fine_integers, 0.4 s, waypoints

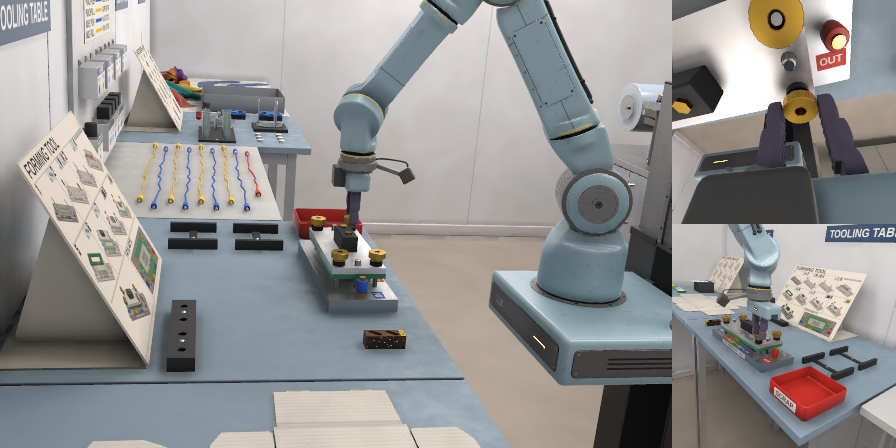R 453 -131 91, 0 0 -100, -2 -100 0, 26. Base. Camera 748 1255 480, -18 -94 -27, -98 17 7
45314,-13066,9142,-31408,355,25,2647,0,0,0

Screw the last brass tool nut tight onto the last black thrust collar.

46475,-13533,9033,-27964,14302,16,0,3,-22,-1
